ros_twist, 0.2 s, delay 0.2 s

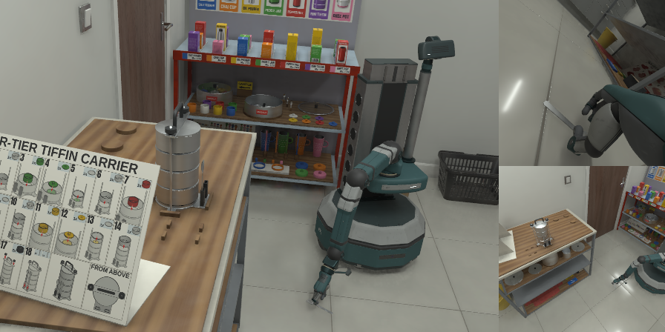R 441 -424 24, 4 -5 -100, 65 -76 7, 15, tips 17 26 106, 17 68 108, 6 43 74. Base. Camera 2172 -1221 1620, -87 21 -45, 21 98 6

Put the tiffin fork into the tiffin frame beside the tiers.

twist: {linear: {x: 0.005, y: -0.005, z: -0.050}, angular: {x: 0.00, y: 0.00, z: 0.00}}
gripper: {position: 0.015}
thumb: {thumb_x: 0.000, thumb_y: 0.000, thumb_z: 0.000}
index: {index_x: 0.000, index_y: 0.000, index_z: 0.000}
middle: {middle_x: 0.000, middle_y: 0.000, middle_z: 0.000}
cmd_vel: {linear: {x: 0.000, y: 0.000}, angular: {z: 0.00}}
